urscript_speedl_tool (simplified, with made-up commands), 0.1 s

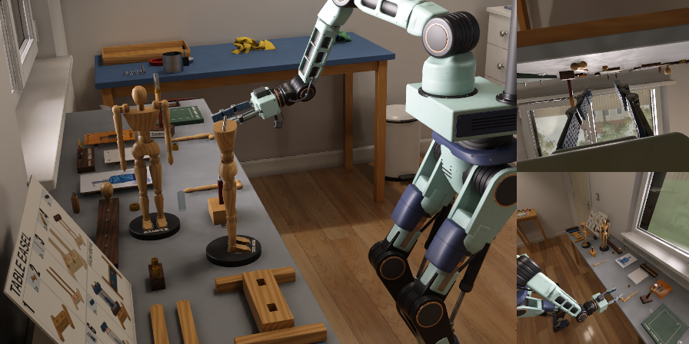R -149 651 2066, -93 27 -23, 27 13 -95, 53. Base. Camera 723, -2 37 93, 100 5 0

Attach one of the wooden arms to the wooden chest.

speedl(in_tool([0.096, -0.133, -0.008, 0.14, -0.19, 0.24]), a=5)
rq_move(157)
set_base([0.000, 0.000, 0.00])
